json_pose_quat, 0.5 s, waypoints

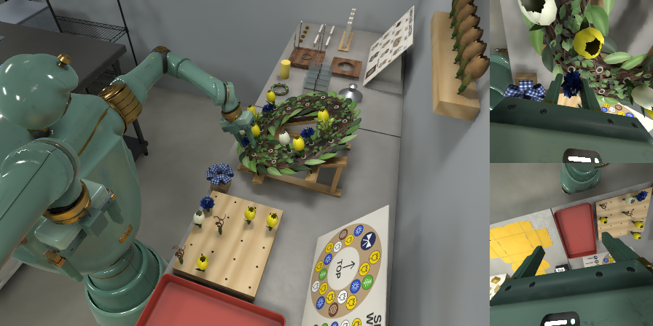R 307 -165 432, 0 0 -100, 0 100 0, 110. L 370 454 136, 41 -2 -91, 91 1 41, 34. Base. Camera 662 -338 971, -24 62 -75, 94 35 -1
{"right": {"position": [0.307, -0.165, 0.432], "rotation": [0.000, 0.000, -1.000, 0.000], "gripper": 0.110}, "left": {"position": [0.370, 0.454, 0.136], "rotation": [0.156, 0.690, 0.693, 0.140], "gripper": 0.034}, "base": [0.000, 0.000, 0.000]}

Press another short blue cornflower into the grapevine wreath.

{"right": {"position": [0.307, -0.164, 0.431]}, "left": {"position": [0.375, 0.455, 0.124], "rotation": [0.152, 0.691, 0.693, 0.140], "gripper": 0.032}, "base": [0.000, 0.000, -0.001]}
